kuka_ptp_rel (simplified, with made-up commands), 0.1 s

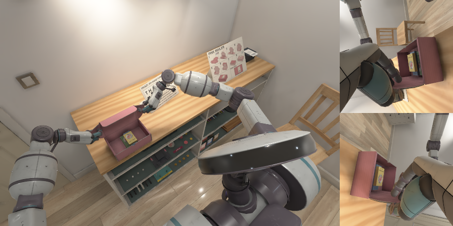R joints 101 41 -66 87 124 -65 -124, 806 -41 1025, 50 59 -63, -77 63 -1, 16, tips 21 34 153, 29 70 155, 6 70 155. L joints 106 56 -74 80 139 -75 -141, 806 264 1029, 52 -58 -62, 76 66 2, 17, tips 21 -36 154, 30 -73 155, 6 -74 155. Torso joints 413. Base. Camera 97 266 1839, 53 -39 -75, -60 -80 -1

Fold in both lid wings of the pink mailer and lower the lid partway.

R: PTP_REL {A1 0.07, A2 1.40, A3 -1.14, A4 3.57, A5 -3.32, A6 5.59, A7 5.43}
R: GRIP(12.3)
R: SET_index({index_x 0.0, index_y -2.5, index_z 0.1})
R: SET_middle({middle_x 0.0, middle_y 5.1, middle_z 0.3})
L: PTP_REL {A1 -0.93, A2 2.51, A3 0.17, A4 4.87, A5 -1.40, A6 7.15, A7 3.72}
L: GRIP(13.8)
L: SET_index({index_x 0.1, index_y 3.5, index_z 0.1})
